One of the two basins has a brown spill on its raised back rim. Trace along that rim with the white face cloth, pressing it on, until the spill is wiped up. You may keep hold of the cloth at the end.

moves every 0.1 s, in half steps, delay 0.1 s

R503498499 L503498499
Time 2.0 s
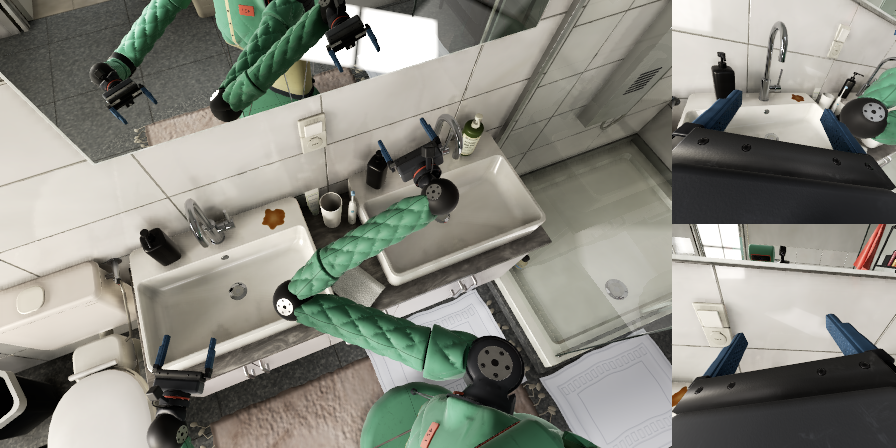C565 R537708416465507594589471535110e465774320 L400758293506507600600501494110e428826140

R520498496497502501500
R546500492494508499500
R574500485489512499500
R595500480485516499500e520474550
R606500479483518498500
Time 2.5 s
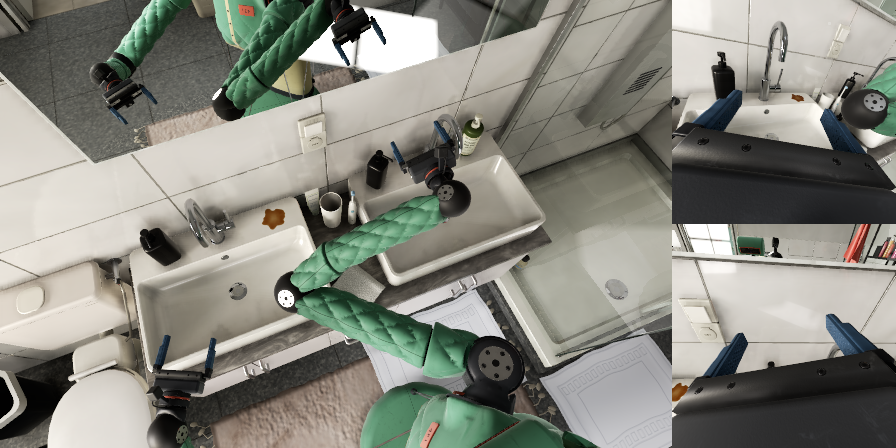C565 R552708413473514595591473530110e468767329 L400758292506507600600501494110e428825140

R609500478483518498500
R607500477483518498500e519436543 L502498501e502506505
R607500477483518498500e515412525
R611498474483520498500e514396513
R609498473481520497500e519406516
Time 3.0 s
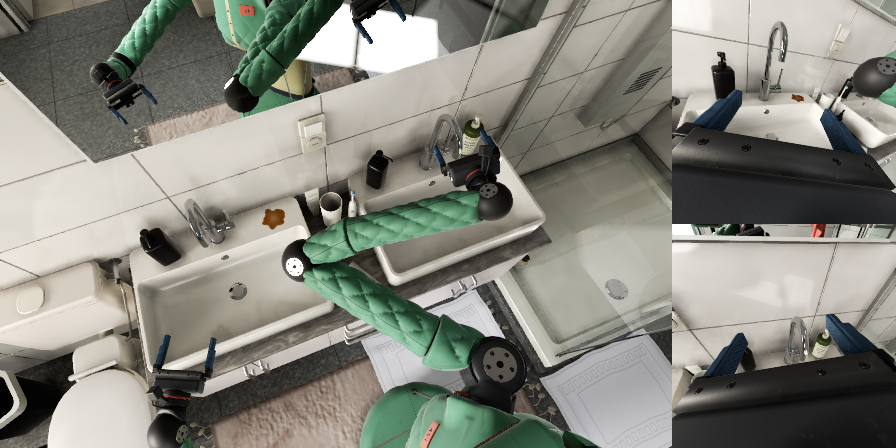C565 R584709406492531595595475517110e475743342 L400758293506507600600501494110e428826140

R606500474481518497500e524406514
R605500476483518498500e532430529
R609498473483520498500
R608500475483520498500
R608500475483520498500e560476560
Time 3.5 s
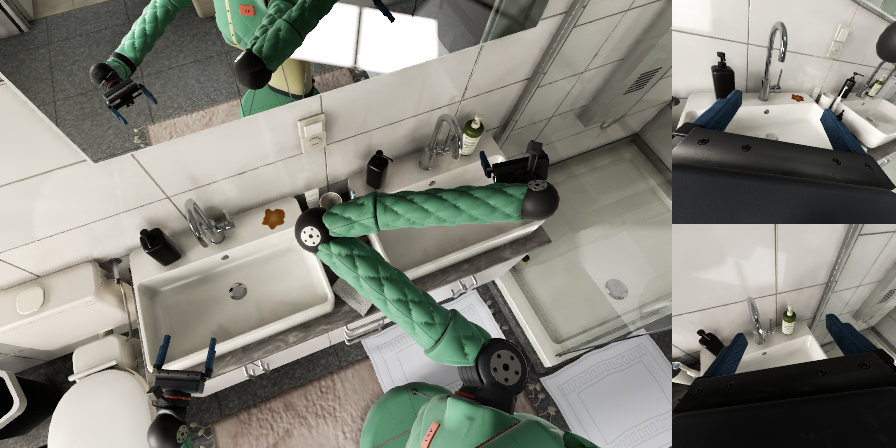C565 R613709400509546588597475504110e489721355 L400758293506507600600501494110e428826140

R605500471483518498500e564486565
R605500471483518498500
R605498471483518498500
R593496474485516499500
R568498480489512499500e541504535
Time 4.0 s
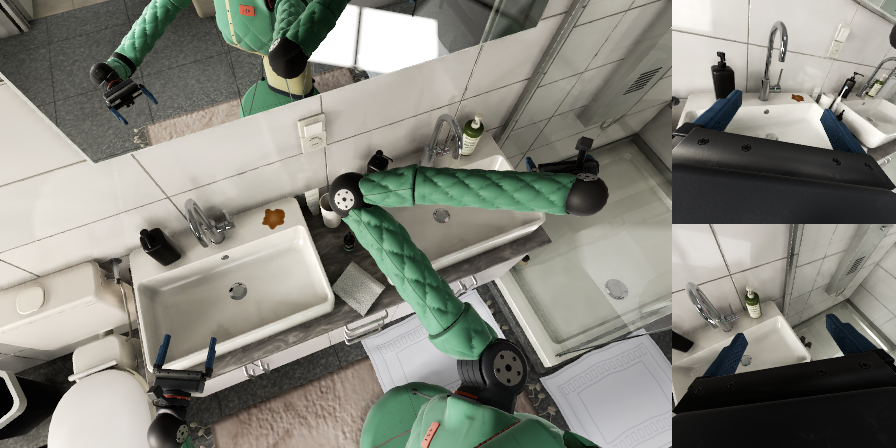C565 R640710393522559578596474493110e510712373 L401758293506507600600501494110e428826140

R543498485495508497500e521514521
R517498493498504499500
hold
hold
L502496496
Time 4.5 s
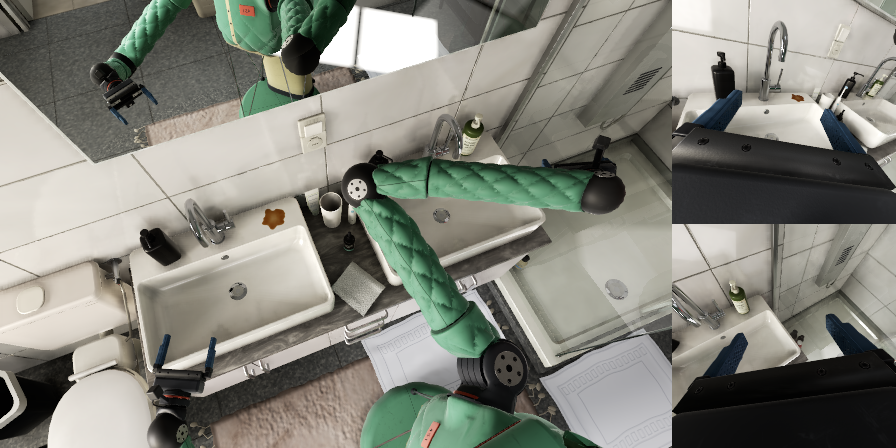C565 R643709392524560576596473491110e515711376 L400758293506507600600501494110e428826140

hold
hold
R503496495
R503494495
hold
hold
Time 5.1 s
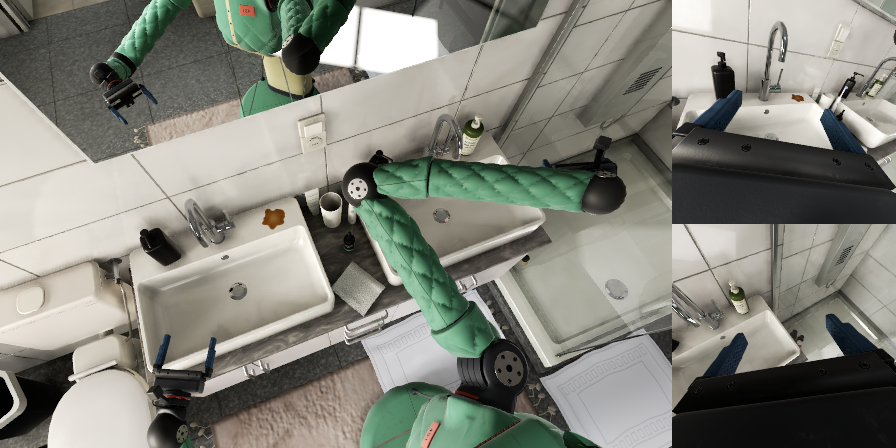C565 R643709392524560576596473491110e515711376 L400758293506507600600501494110e428826140

L506498501
L529504510497500501500
L554510522493500501500
L576514531491500500500
L593518537488500501500
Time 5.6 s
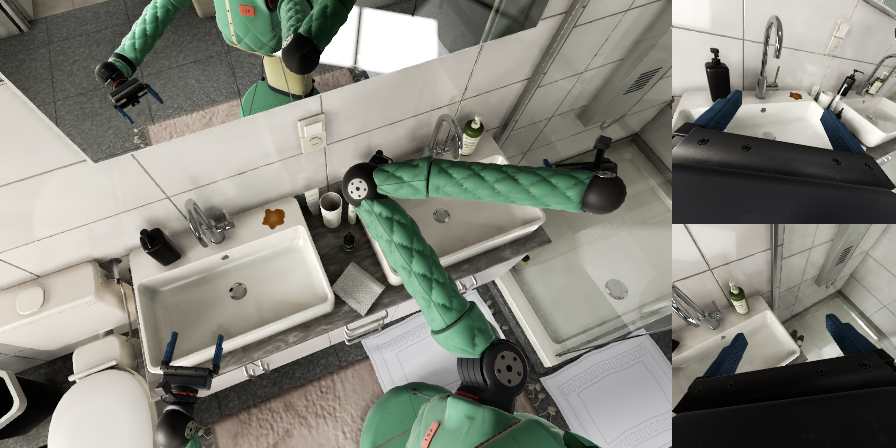C565 R643709392524560576596473491110e515711376 L408760297506511599600501494110e428826142

L602522541488500501500
L604522542488500501500
L602524541487502500500
L602522541487502500500
L598520541488500501500
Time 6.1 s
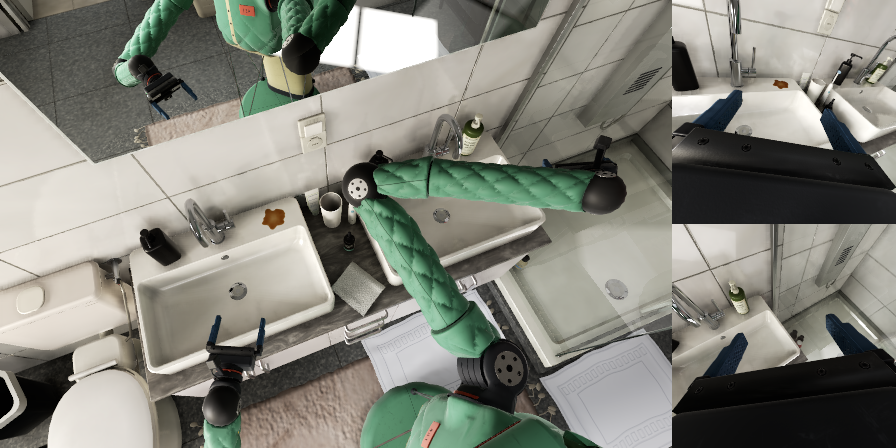C565 R643709392524560576596473491110e515711376 L438767310506523597600501493110e428828155

L602522541488500501500
L602522541487500500500
L601520540487500500500
L601520540487500500500
L601520540488502501500
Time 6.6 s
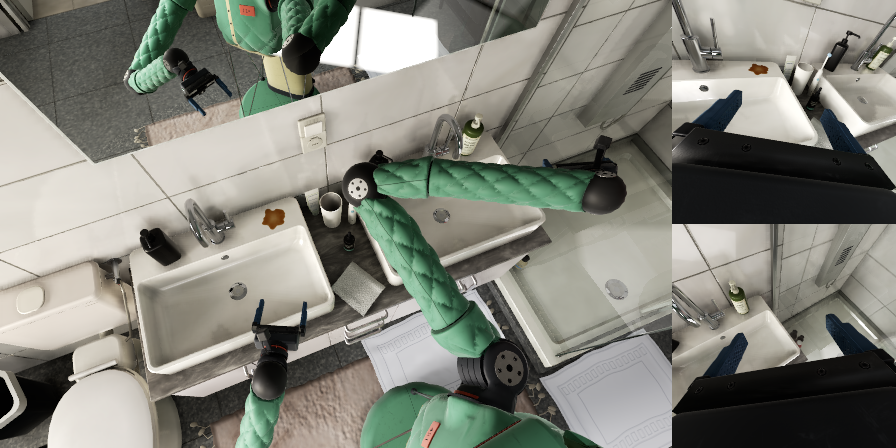C565 R643709392524560576596473491110e515711376 L462773321506534594600500494110e431831177

L601522540488502501500
L597524539487500500500
L600530538487500500500
L594538535487500500500
L588556530488498501500
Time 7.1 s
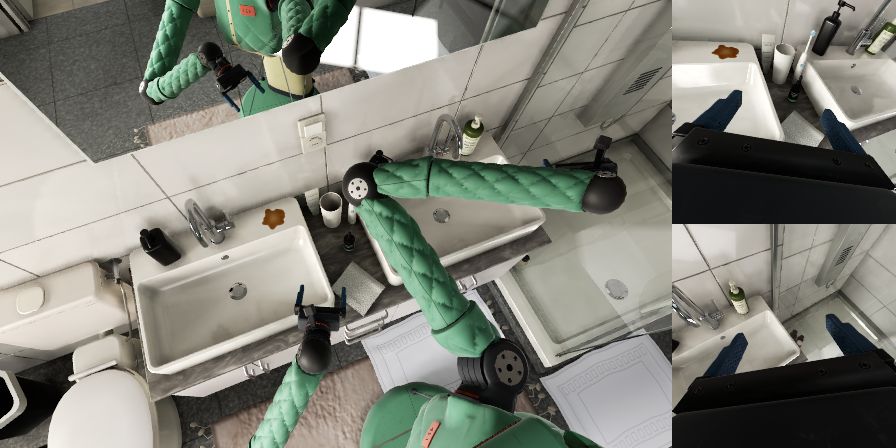C565 R643709392524560576596473491110e515711376 L492782334506546589600500493110e437833199

L582572523488498501500
L567586513488498501500
L552592508491496500500
L547600503491496500500e537544489
L539596501491496500500
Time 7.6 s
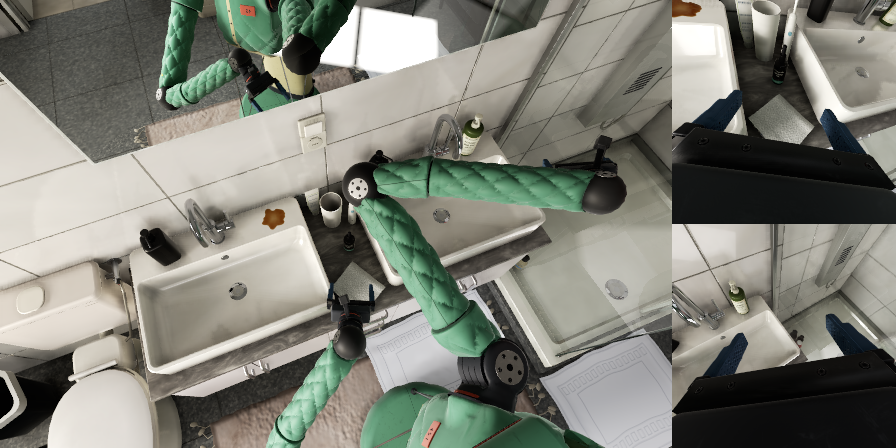C565 R643709392524560576596473491110e515711376 L509806338503554584600500497110e448843204

L530578499493498501500
L521556499496498500500
L510528498
L505510498
L504502497
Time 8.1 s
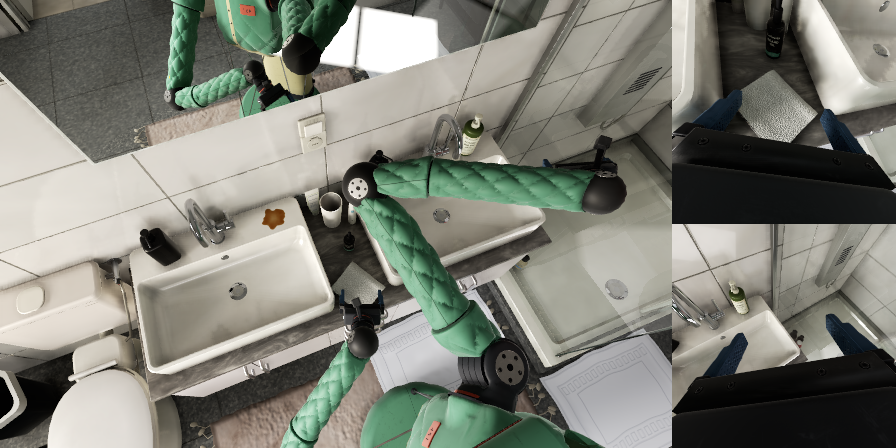C565 R643709392524560576596473491110e515711376 L514820338501557582600500498110e453849202

hold
hold
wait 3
L502494496
hold
hold
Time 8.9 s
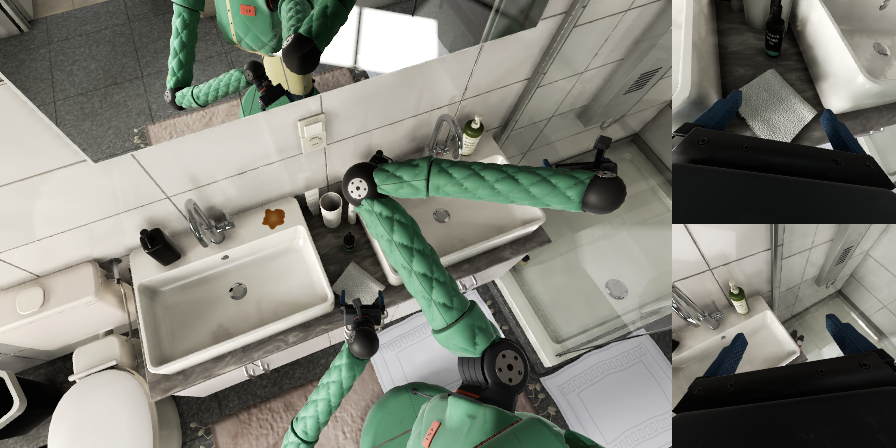C565 R643709392524560576596473491110e515711376 L514820338501557582600500498110e453849202

hold
L501518507500500500494
L504538515500500500485
L505550522
L502552523500500500496
L502550519
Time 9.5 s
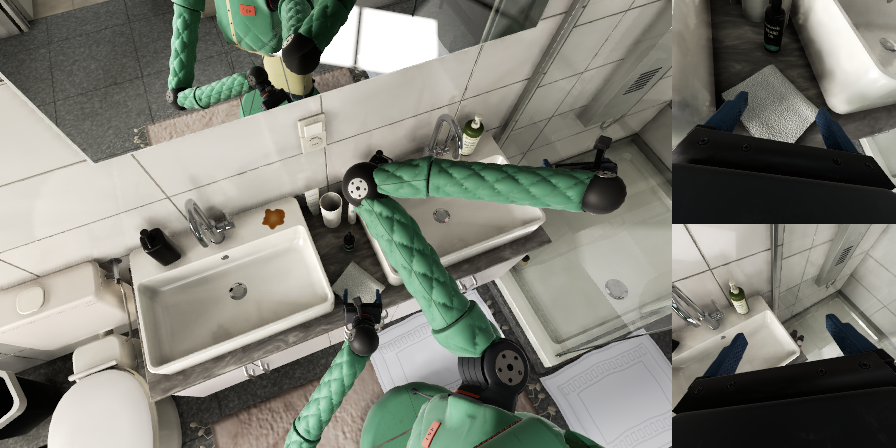C565 R643709392524560576596473491110e515711376 L515830343502557582600500498091e457853200

L502546514
L500538509
L500530504e504506493
L500514500
L500508500500498500490
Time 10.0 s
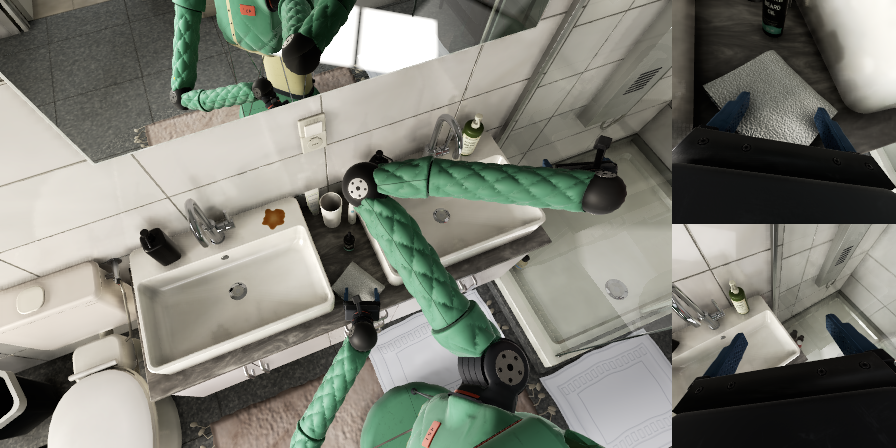C565 R643709392524560576596473491110e515711376 L515838345501557582600500498091e459855198

L500508500497498501490
L500508500497500501490
L500508500498500499490
hold
hold
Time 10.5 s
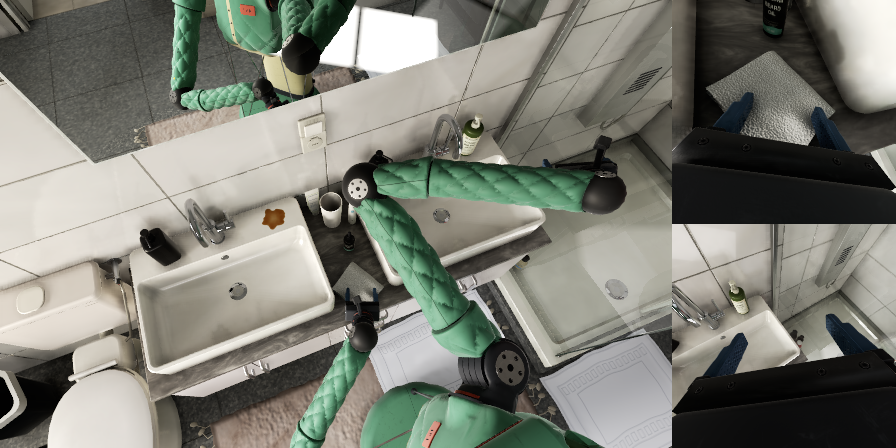C565 R643709392524560576596473491110e514711376 L514838345501556583600500499072e459856198

L500506500497500501497
hold
L503508499498500499490
L503506499498500499490
L500506500497500501490
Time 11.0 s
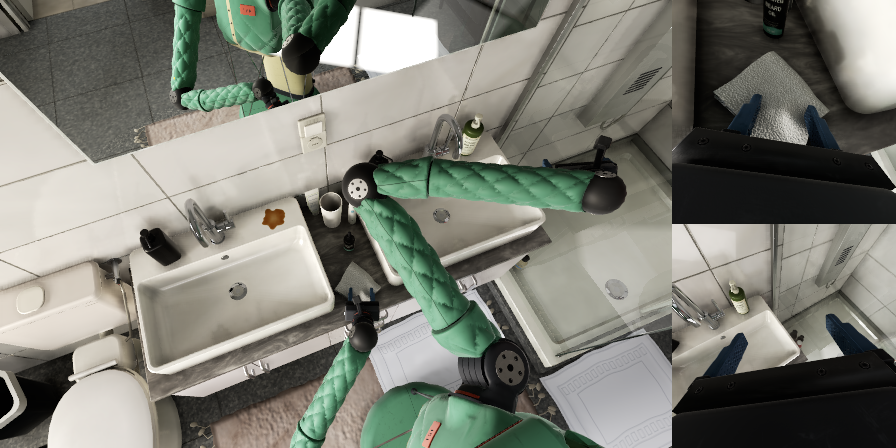C565 R643709392524560576596473491110e514711376 L514838345501556583600500499060e459856198

L500506500497500501490
L501506498498500499490
L501506498498500499490
L501506498497500501490
hold
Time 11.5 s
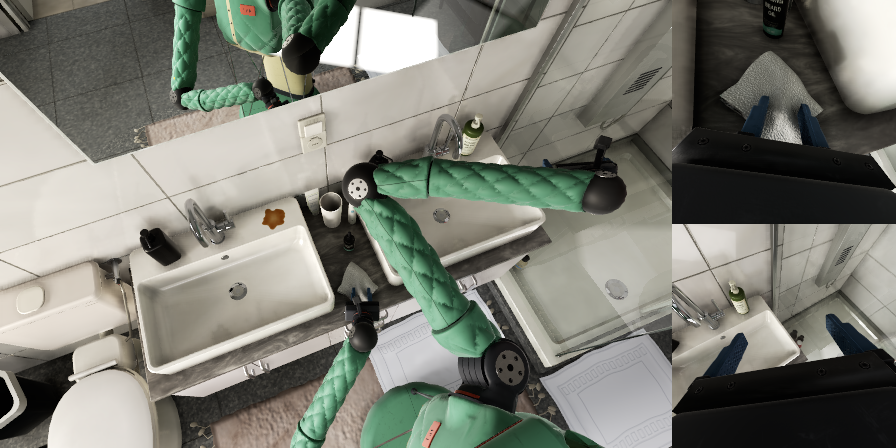C565 R643709392524560576596473491110e514711376 L514838345501556583600500499033e459856198

L500506500496500498490
L500506500496500498490
L501506498497500501490
hold
L501506498498500499492
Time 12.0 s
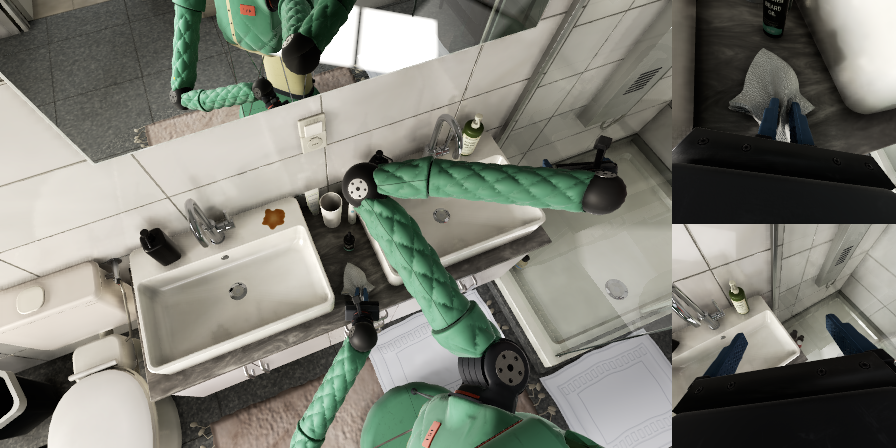C565 R643709392524560576596473491110e514711376 L514838345501557582600500499016e459856198

L501506498498500499492
hold
hold
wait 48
L500478500
L500448500
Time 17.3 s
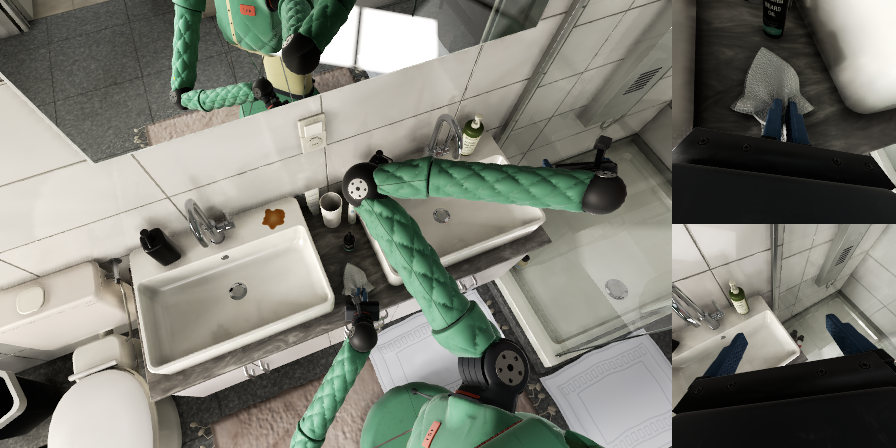C565 R643709392524560576596473491110e515711376 L514837346501557582600500499007e459855199

L503414499
L504394497e475454552
L501384498
L499386497
L493390501
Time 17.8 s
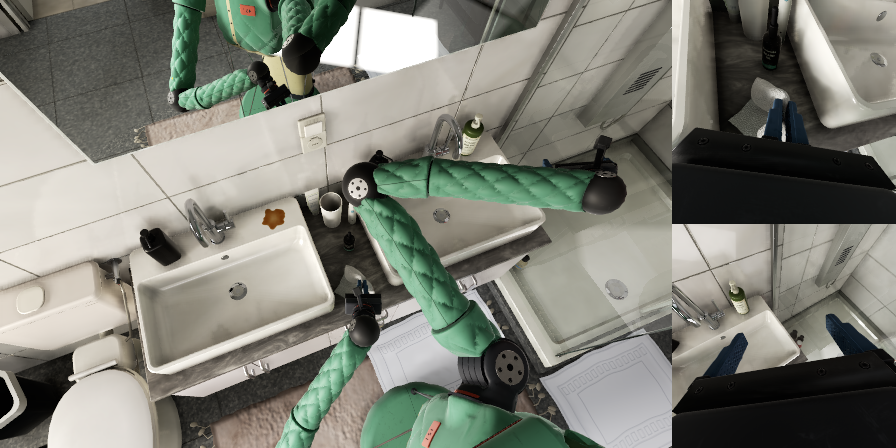C565 R643709392524560576596473491110e515711376 L514807346501557582600500499007e453844213

L479392507500498500500
L453408519500496500500
L427430531502494501500
L410458538502492501500
L402478541502492501500
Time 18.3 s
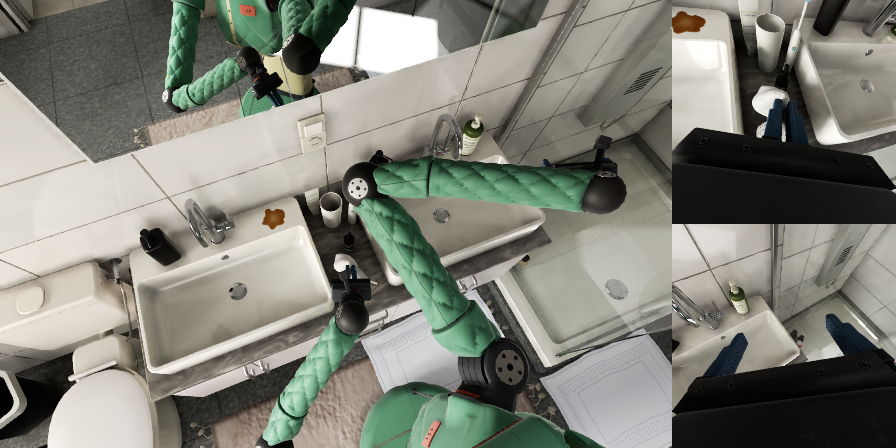C565 R643709392524560576596473491110e515711376 L496789354497557582600500503007e446830221

L399490542502492501500
R502498496 L397492543502492501500
L397492543502490501500
L402492541502492501500
L422492531503494499500
